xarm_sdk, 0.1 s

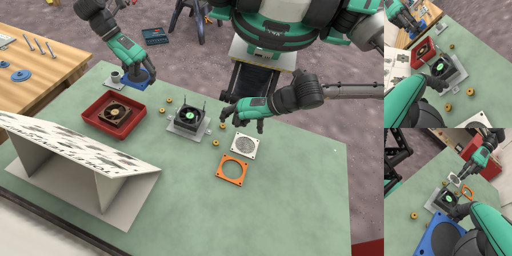R 405 -386 970, 1 0 -100, 9 100 0, 79, tips 15 1 125, 24 94 126, 7 94 125, -10 43 56, -22 42 51. L 439 -23 917, 1 -1 -100, 9 100 -1, 96, tips 15 12 123, 24 -105 125, 6 -106 125, -10 -40 66, -21 -39 59. Camera 878 -85 1421, -59 -13 -80, -30 95 7
right.set_servo_cartesian([404.7, -385.6, 970.0, 179.7, 0.4, 174.6])
right.set_gripper_position(696)
right.move_thumb(15.3, 0.5, 124.5)
right.move_index(23.6, 94.0, 125.5)
right.move_middle(6.6, 94.3, 125.2)
right.move_ring(-10.1, 43.3, 55.6)
right.move_little(-22.1, 41.8, 51.1)
left.set_servo_cartesian([439.3, -23.4, 917.4, -179.3, 0.5, 174.7])
left.set_gripper_position(850)
left.move_thumb(14.9, 12.2, 123.0)
left.move_index(24.2, -105.2, 124.5)
left.move_middle(6.0, -106.4, 125.2)
left.move_ring(-9.9, -40.3, 65.6)
left.move_little(-21.1, -39.1, 59.3)

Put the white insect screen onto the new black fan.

right.set_servo_cartesian([405.2, -385.8, 970.4, 179.8, 0.4, 174.6])
right.set_gripper_position(566)
right.move_thumb(15.8, 22.5, 124.5)
right.move_index(22.7, 81.4, 126.5)
right.move_middle(6.6, 83.9, 124.4)
right.move_ring(-10.2, 43.6, 55.4)
right.move_little(-21.7, 41.8, 51.2)
left.set_servo_cartesian([443.7, 6.5, 877.8, -179.8, 0.3, 174.3])
left.move_thumb(15.0, 11.9, 123.5)
left.move_index(24.2, -105.4, 124.6)
left.move_middle(6.0, -106.6, 125.2)
left.move_ring(-9.9, -40.8, 65.1)
left.move_little(-21.5, -39.1, 58.7)
